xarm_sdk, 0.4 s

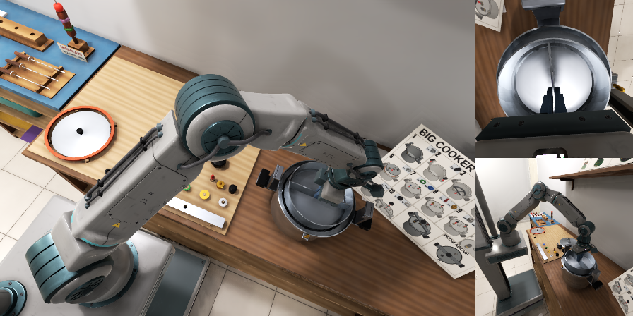R 446 -447 944, 0 1 -100, -100 1 0, 3. Base. Camera 100 -247 1626, 46 7 -88, 36 -93 11
arm.set_servo_cartesian([445.7, -447.0, 944.3, 180.0, 0.8, -90.4])
arm.set_gripper_position(20)
base.move(0.0, 0.0, 0.0)

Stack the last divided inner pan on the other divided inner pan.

arm.set_servo_cartesian([445.9, -447.1, 883.8, 180.0, 0.8, -90.4])
arm.set_gripper_position(0)
